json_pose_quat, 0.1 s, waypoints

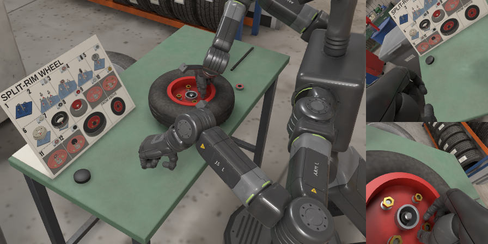R 422 -35 83, 0 1 -100, 58 -81 -1, 10, tips 14 28 125, 15 62 125, 6 44 74, -10 40 66, -21 39 60. L 371 421 169, 1 0 -100, -100 0 -1, 9, tips 18 -30 106, 18 -65 108, 6 -43 74, -10 -40 66, -21 -39 59. Base. Camera 42 1039 940, 29 -69 -66, -92 -39 0
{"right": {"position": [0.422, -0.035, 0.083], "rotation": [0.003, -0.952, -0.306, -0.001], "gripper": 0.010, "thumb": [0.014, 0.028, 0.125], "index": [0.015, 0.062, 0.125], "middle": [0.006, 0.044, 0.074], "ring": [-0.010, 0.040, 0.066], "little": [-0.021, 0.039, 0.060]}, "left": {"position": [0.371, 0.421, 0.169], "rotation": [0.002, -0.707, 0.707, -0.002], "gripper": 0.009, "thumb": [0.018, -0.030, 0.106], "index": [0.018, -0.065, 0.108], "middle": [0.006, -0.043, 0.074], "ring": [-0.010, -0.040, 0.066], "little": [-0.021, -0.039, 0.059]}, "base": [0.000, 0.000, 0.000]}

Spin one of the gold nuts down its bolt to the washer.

{"right": {"position": [0.409, -0.029, 0.083], "rotation": [-0.003, -0.951, -0.308, 0.000], "gripper": 0.006, "thumb": [0.015, 0.032, 0.124], "index": [0.015, 0.063, 0.125], "middle": [0.007, 0.044, 0.074], "little": [-0.021, 0.039, 0.058]}, "left": {"position": [0.373, 0.422, 0.169], "rotation": [-0.001, -0.704, 0.710, 0.000], "gripper": 0.010, "index": [0.018, -0.064, 0.108], "little": [-0.022, -0.039, 0.059]}}
